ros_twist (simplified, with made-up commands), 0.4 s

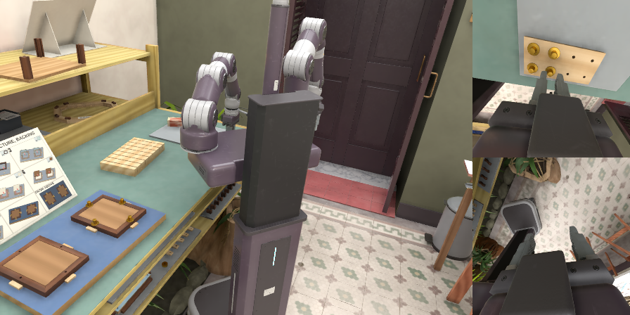R 224 -403 171, 0 -1 -100, -1 -100 1, 71. L 451 -123 66, -1 1 -100, 65 -76 -1, 19. Base. Camera -978 587 786, 79 -41 -46, -44 -90 6

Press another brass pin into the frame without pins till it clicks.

right_twist: {linear: {x: 0.000, y: 0.000, z: 0.000}, angular: {x: 0.00, y: 0.00, z: 0.00}}
right_gripper: {position: 0.071}
left_twist: {linear: {x: -0.003, y: 0.004, z: -0.047}, angular: {x: -0.03, y: 0.01, z: 0.00}}
left_gripper: {position: 0.019}
cmd_vel: {linear: {x: 0.000, y: 0.000}, angular: {z: 0.000}}
